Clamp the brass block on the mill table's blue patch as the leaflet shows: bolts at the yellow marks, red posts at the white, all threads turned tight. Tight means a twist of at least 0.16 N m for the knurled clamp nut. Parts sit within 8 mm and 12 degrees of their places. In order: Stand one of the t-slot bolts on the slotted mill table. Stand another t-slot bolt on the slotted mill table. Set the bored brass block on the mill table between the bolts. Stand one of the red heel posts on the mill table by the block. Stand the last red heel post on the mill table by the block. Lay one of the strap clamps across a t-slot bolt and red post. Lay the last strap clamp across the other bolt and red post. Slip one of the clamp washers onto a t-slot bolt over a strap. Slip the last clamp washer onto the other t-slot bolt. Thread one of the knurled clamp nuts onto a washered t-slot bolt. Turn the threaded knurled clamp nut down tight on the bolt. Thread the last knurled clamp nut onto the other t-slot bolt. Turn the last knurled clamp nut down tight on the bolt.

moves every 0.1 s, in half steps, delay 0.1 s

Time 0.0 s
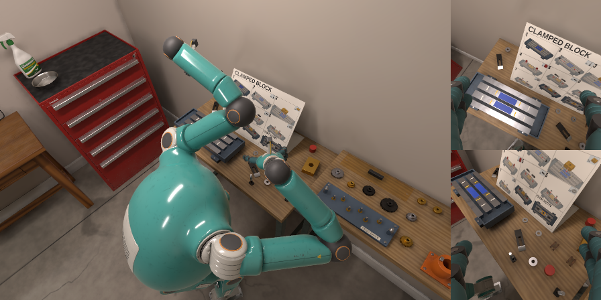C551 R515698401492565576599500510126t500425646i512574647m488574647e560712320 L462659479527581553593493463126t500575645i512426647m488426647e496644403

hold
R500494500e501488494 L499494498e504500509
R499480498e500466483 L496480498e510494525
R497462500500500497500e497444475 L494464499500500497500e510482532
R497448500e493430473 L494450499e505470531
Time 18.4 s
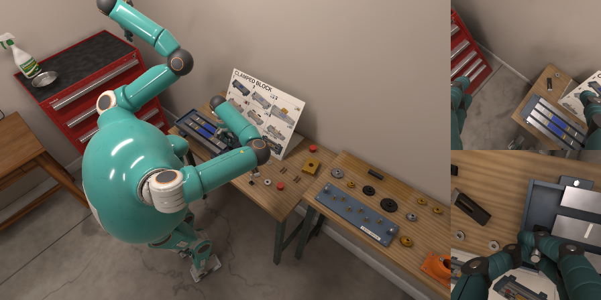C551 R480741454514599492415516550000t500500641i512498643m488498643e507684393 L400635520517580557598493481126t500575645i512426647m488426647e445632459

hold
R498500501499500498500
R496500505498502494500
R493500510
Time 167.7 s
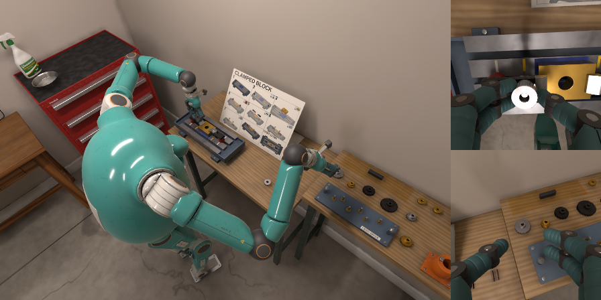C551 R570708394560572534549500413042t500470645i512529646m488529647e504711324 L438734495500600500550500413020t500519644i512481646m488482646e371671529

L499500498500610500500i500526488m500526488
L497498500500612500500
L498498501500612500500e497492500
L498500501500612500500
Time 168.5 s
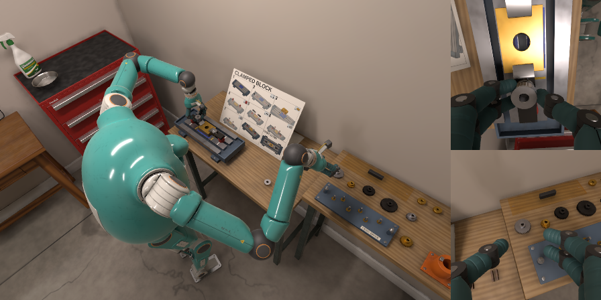C551 R570708394560572534549500413042t500470645i512529646m488529647e504711324 L438735496501600499410500457019t500518644i512482646m488482646e371670529

L498500501500614500500e498492501
L498500501501612502500
L498498501501612502500
L501498502500612500500
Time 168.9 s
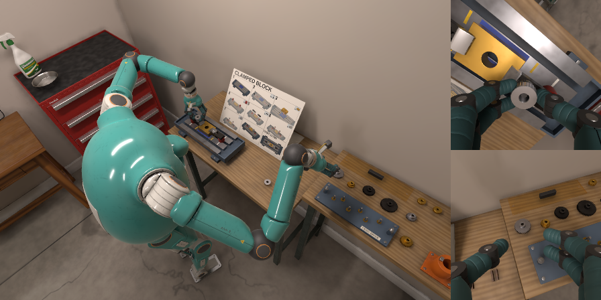C551 R570708394560572534549500413042t500470645i512529646m488529647e504711324 L437735496501600500407501538019t500518644i512482646m488482646e371669529

L501500502500612500500
L501500502500614500500
L501500502501614502500
L503500500500612500500e504494499
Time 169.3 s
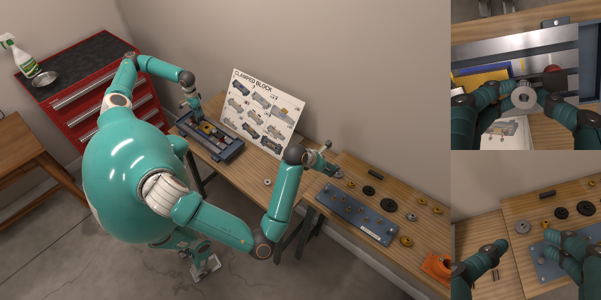C551 R570708394560572534549500413042t500470645i512529646m488529647e504711324 L438735496501600500466500594019t500518644i512482646m488482646e371669529

L503500500500612500500
L500498500500612500500
L500498500500614500500
L502500499502612499500
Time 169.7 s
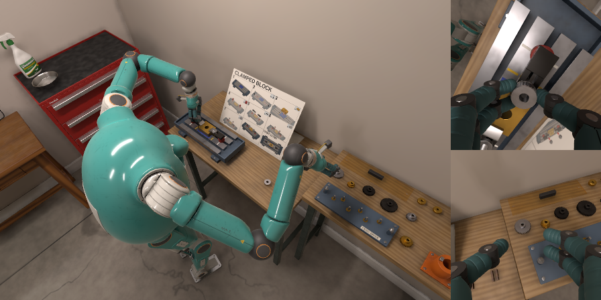C551 R570708394560572534549500413042t500470645i512529646m488529647e504711324 L438735496500600499545501589019t500518644i512482646m488482646e371669529

L502500499502614499500
L502500499500612500500
L503500500500612500500e503492500
L502500499500614500500
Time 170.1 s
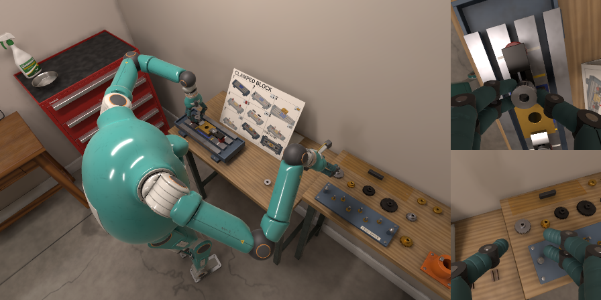C551 R570708394560572534549500413042t500470645i512529646m488529647e504711324 L438735496500600499596500527019t500518644i512482646m488482646e372669529

L502498499502614499500
L502498499500588497500t500484493i500514495m500514495
L502500499499544498500t500500501i500501500m500501500
L500500500500488500500t500501500i500499500m500499500
